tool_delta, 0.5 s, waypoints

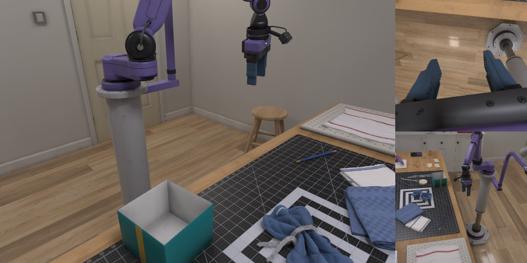R 188 185 834, 7 98 16, -53 17 -83, 67. Camera 434, -1 41 91, 100 1 0

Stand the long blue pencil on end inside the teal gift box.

R539513524513496540492
